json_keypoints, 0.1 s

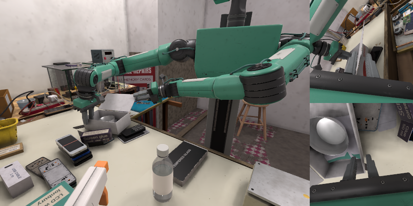R 459 -581 55, -4 -19 -98, 100 -2 -3, 22. L 276 -421 132, 25 -94 -24, -55 7 -83, 20. Camera 934 -33 376, -86 -38 -35, -40 92 -2
{"right": {"points": [463.7, -558.3, 172.3, 438.1, -580.9, 55.3, 480.5, -581.5, 53.9]}, "left": {"points": [246.0, -308.1, 160.9, 264.9, -419.4, 115.4, 287.1, -422.1, 149.1]}}

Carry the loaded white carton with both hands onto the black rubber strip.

{"right": {"points": [463.7, -558.4, 161.9, 438.3, -581.0, 44.9, 480.7, -581.7, 43.5]}, "left": {"points": [247.1, -318.5, 158.0, 266.8, -429.6, 112.4, 289.0, -432.1, 146.1]}}
